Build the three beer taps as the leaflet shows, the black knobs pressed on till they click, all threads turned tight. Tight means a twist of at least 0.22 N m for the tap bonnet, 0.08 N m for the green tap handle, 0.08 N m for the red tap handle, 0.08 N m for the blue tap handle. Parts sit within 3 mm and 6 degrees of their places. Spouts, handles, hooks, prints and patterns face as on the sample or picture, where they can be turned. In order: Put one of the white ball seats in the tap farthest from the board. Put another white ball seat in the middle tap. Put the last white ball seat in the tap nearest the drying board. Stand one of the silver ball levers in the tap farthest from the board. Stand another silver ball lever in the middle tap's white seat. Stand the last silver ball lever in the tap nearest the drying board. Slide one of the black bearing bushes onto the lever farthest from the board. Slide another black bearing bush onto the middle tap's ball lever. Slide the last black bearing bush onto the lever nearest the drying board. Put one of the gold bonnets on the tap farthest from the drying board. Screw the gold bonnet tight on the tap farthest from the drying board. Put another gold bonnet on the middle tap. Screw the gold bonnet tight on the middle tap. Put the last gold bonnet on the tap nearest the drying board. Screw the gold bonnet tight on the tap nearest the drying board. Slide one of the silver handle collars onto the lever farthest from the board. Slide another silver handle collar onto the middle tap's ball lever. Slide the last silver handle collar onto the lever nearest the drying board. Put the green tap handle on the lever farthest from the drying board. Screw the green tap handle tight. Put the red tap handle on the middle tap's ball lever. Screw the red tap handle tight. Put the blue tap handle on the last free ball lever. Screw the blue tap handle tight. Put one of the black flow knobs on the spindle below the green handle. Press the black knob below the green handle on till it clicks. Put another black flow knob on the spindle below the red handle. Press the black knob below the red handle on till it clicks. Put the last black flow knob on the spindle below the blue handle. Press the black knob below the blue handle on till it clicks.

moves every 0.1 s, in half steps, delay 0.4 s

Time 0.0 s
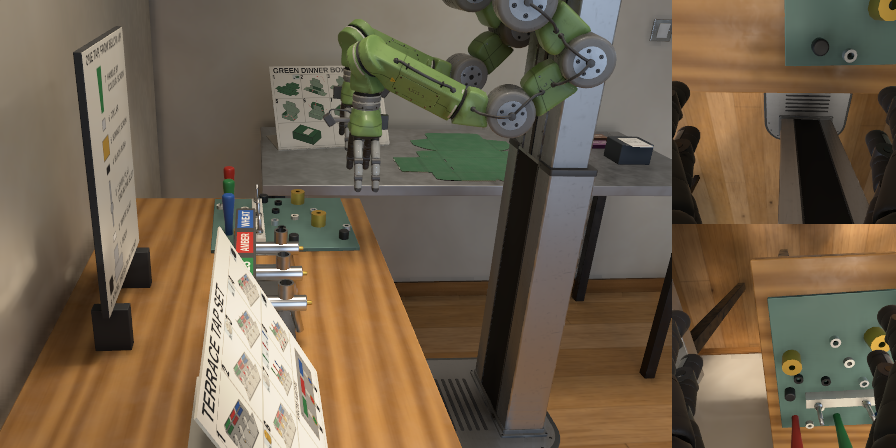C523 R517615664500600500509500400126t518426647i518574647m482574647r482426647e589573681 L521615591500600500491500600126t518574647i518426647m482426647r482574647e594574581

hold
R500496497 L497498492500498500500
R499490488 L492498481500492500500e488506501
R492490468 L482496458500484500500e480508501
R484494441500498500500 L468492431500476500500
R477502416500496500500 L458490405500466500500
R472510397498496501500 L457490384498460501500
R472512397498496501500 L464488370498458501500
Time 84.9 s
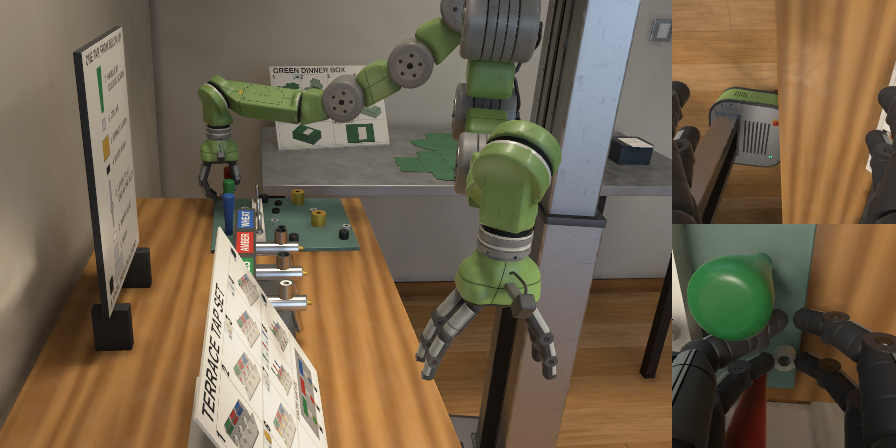C523 R435648638500600500403500477002t518496645i518514645m482515646r482484646e511580625 L552615416500600500400500493126t518574647i518426647m482426647r482574647e563575489

R503476500r500504499
R503454500
R501428502t500501500i500499500m500492497r500509497
R501404502t500506497i500492497m500486494r500515494
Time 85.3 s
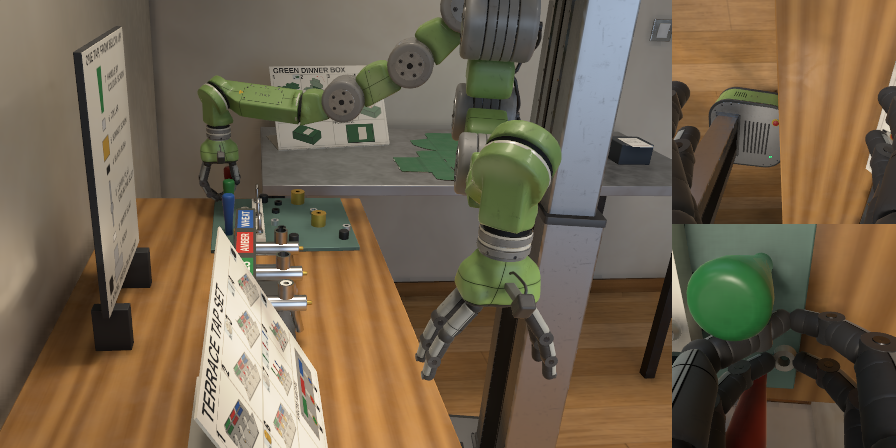C523 R435647638500600500403500476000t518498643i518511644m482514646r482485646e511580625 L552615416500600500400500493126t518574647i518426647m482426647r482574647e563575489

R503390500t500507497i500489496m500484493r500517493
R507396492
R513416477499496498500t500502500i500498500m500497500r500503500
R524446450499490498500t500494503i500506503m500507504r500493504
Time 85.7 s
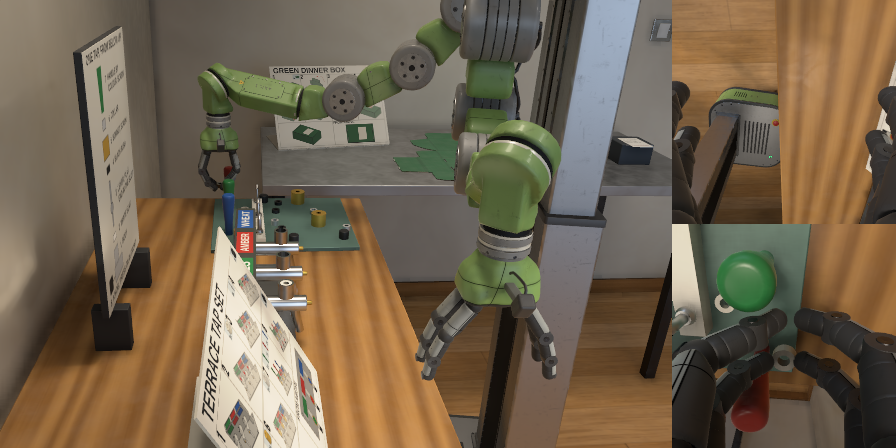C523 R435633638500600501403500477000t518497644i518513644m482514646r482485647e511579625 L552615416500600500400500493126t518574647i518426647m482426647r482574647e563575489

R536474423499484498500t500498503i500501503m500503504r500498504
R544492404500480497500i500499502m500500503r500500502
R548500393502478499500i500496501m500497501r500504501
R552504388500478500500i500495500m500495500r500505500
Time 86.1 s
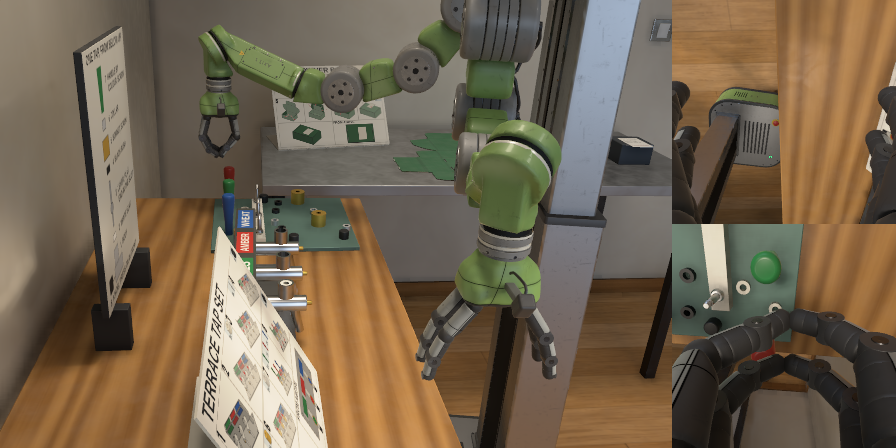C523 R437615634499600500403499474000t518498644i518511644m482506643r482493644e511574622 L552615417500600500400500493126t518574647i518426647m482426647r482574647e563575489

R553506389499478498500i500494500m500496500r500504500
R551506391499476498500i500494500
R551506391499476498500t500501499i500497499m500497499r500504499
R551506391499478498500t500503499i500496498m500495498r500506498
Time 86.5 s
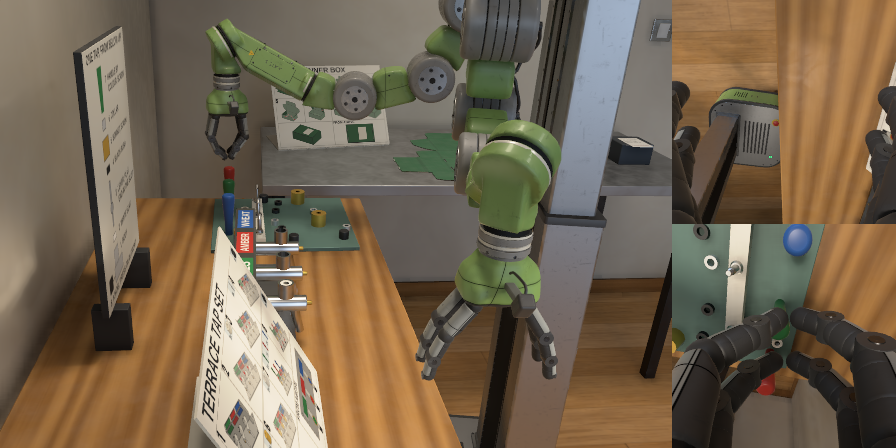C523 R447614610499600501409499458000t518496647i518511647m482507647r482493647e520579612 L552615416500600500400500493126t518574647i518426647m482426647r482574647e563575489

R551504391499478498500
R550504392499478498500t500504498i500496498m500494497r500506497
R550504392499478498500t500503498
R550504392499478498500m500495498r500505498
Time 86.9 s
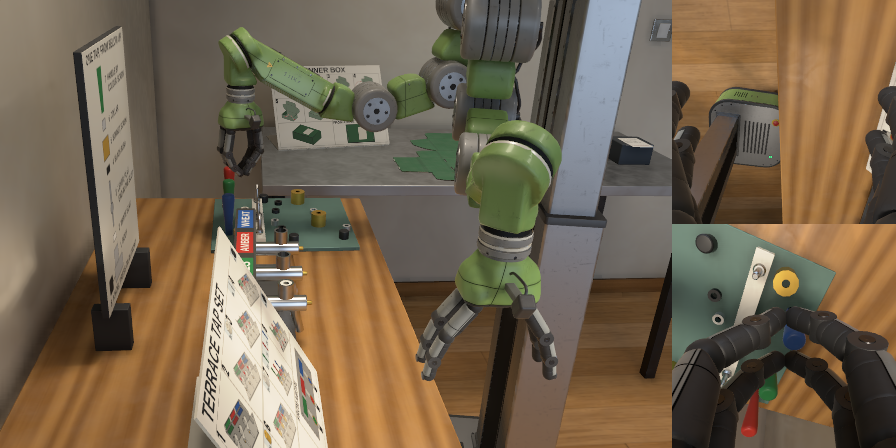C523 R457615588499600501417500445000t518495647i518508648m482507648r482494648e528581602 L552615416500600500400500493126t518574647i518426647m482426647r482574647e563575489

R550504392497478500500i500495497m500493497r500507497
R550504392497478500500t500504498i500494497
R550502392499476498500i500494498
R551502393500478500500i500495498
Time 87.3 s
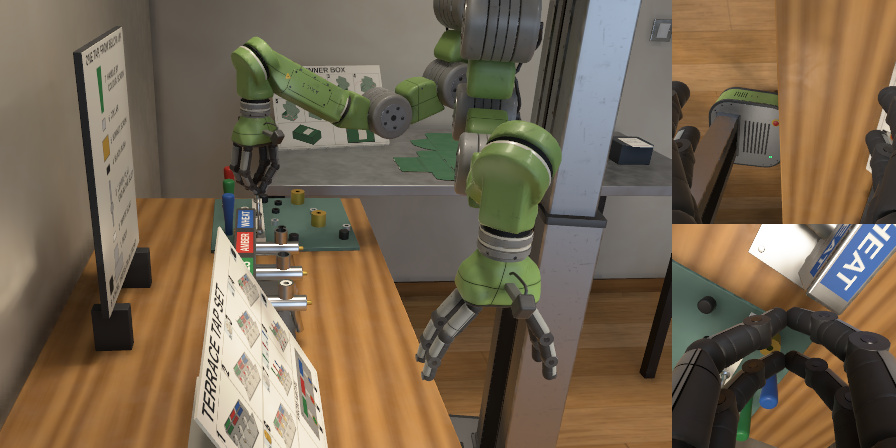C523 R467616563500600501427500432000t518496647i518509647m482506647r482494647e533582593 L552615416500600500400500493126t518574647i518426647m482426647r482574647e563575489

R551502396498478501500t500503499m500494497r500506497
R543504410497482500500
R534506430497486500500
R521514458497490500500
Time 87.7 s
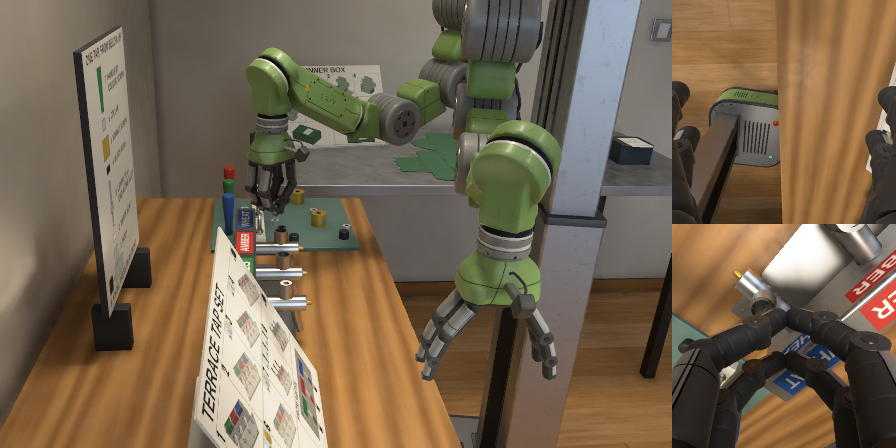C523 R479617536500600501442501419000t518496646i518508647m482506647r482494647e535582582 L552615416500600500400500493126t518574647i518426647m482426647r482574647e563575489

R512520483t500503498
R505514496
Rm500495497r500505497
Ri500496498
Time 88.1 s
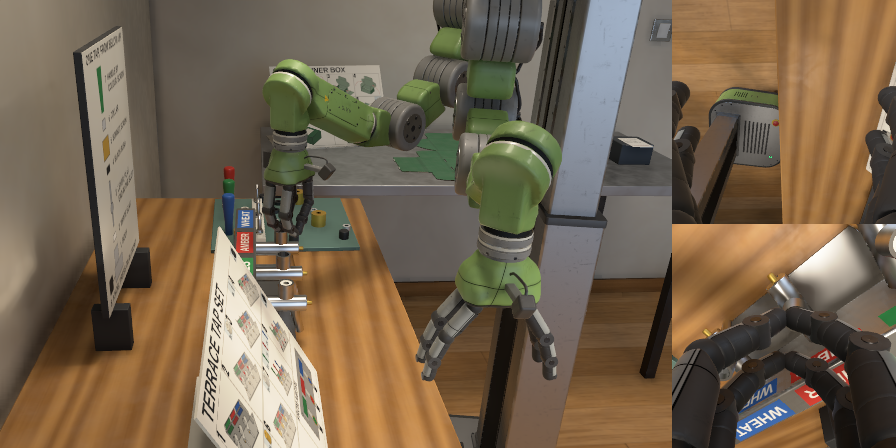C523 R486620520500600501451501413000t518496647i518508647m482506647r482494647e536582573 L552615416500600500400500493126t518574647i518426647m482426647r482574647e563575490

R502500503
Rt500503499m500495498r500505498
R501496507t500496501i500502500m500501500r500498500
R500490513500498500500t500479502i500518502m500519502r500481502
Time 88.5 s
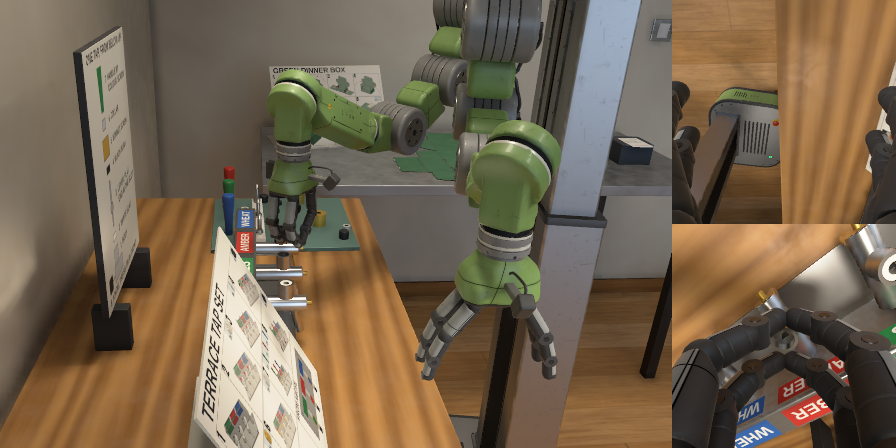C523 R487622519500600500452500412000t518496646i518508646m482506647r482494647e536583573 L552615416500600500400500493126t518574647i518426647m482426647r482574647e563575489

R496486534500496500500t500464501i500532501m500535501r500465501
R490486559500496500500t500466499i500532500m500535500r500464500
R484490584500494500500r500476499
R481492605500490500500
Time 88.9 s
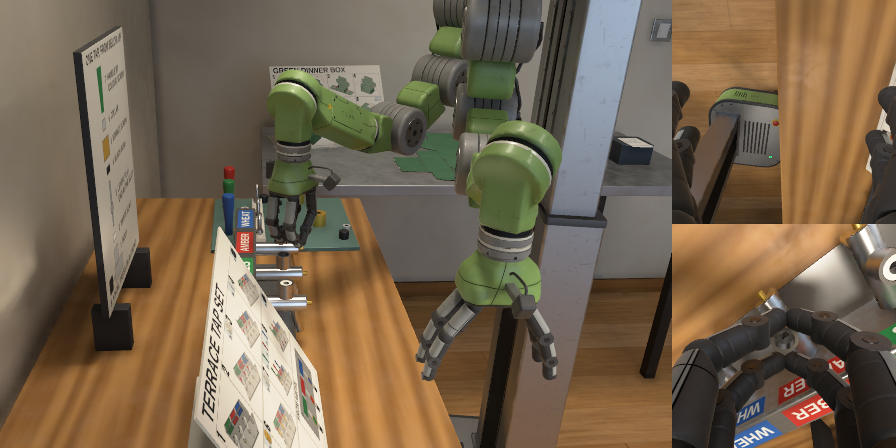C523 R487621519500600500452500412000t518494647i518509646m482507646r482493647e536583574 L552615416500600500400500493126t518574647i518426647m482426647r482574647e563575489

R479492616500490500500r500497499
R476492618503490500500m500501499
R476494618503490500500
R476496618502490499500m500499500
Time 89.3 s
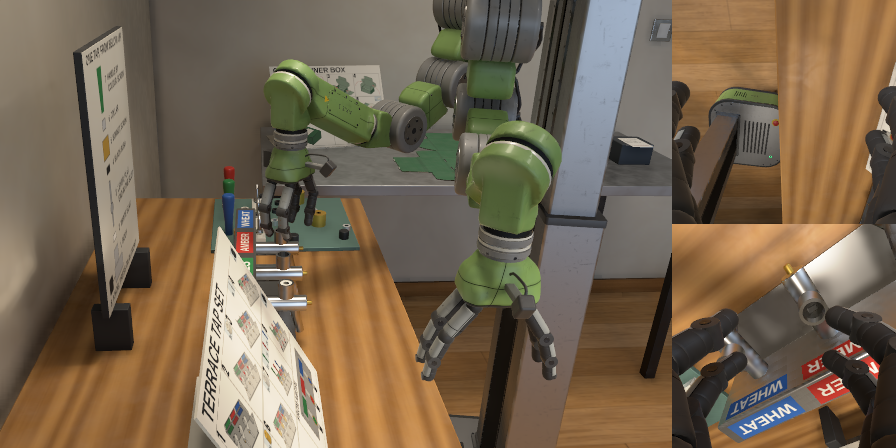C523 R484619534500600499456499410068t518457647i518541647m482542647r482458647e538584584 L552615416500600500400500493126t518574647i518426647m482426647r482574647e563575489

R476496618502490499500t500501500r500501500
R477498620503490500500
R476498621503490500500
R476498621501490502500
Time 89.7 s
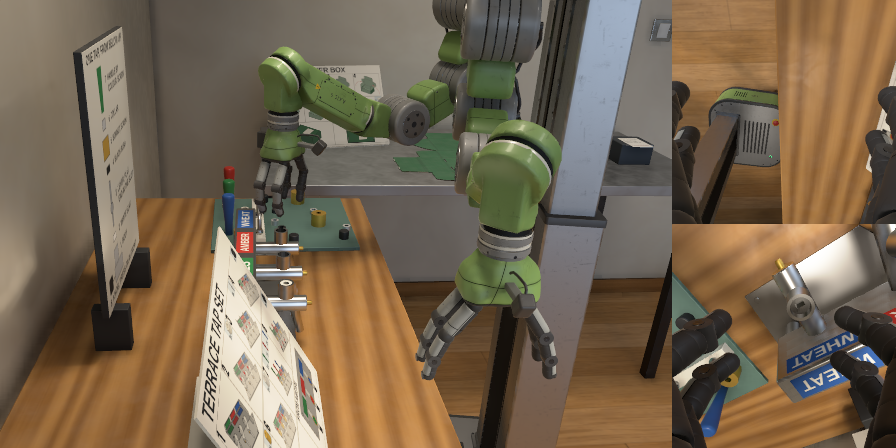C523 R478618560500600499463499407071t518456646i518543647m482544646r482456647e541583597 L552615416500600500400500493126t518574647i518426647m482426647r482574647e563575489

R477498620500490500500
R476498618502490499500
R476498618503490500500
R476498618503490500500
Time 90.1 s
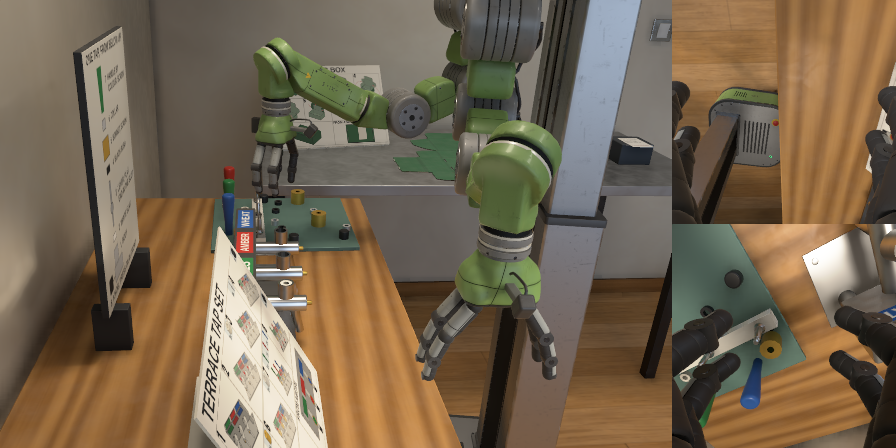C523 R472617589500600499471499404070t518457646i518543647m482543647r482457647e542582606 L552615416500600500400500493126t518574647i518426647m482426647r482574647e563575489

R479498609501492502500
R482498593501492502500
R489498570503494500500
R493498543
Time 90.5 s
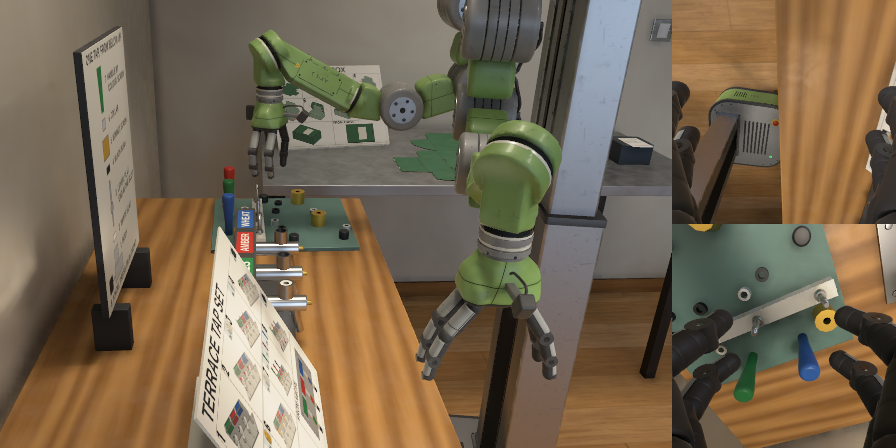C523 R468617611500600499478499403070t518457646i518543647m482543647r482457647e539580614 L552615416500600500400500493126t518574647i518426647m482426647r482574647e563575489

R497498522501498502500
Re510450500
hold
hold
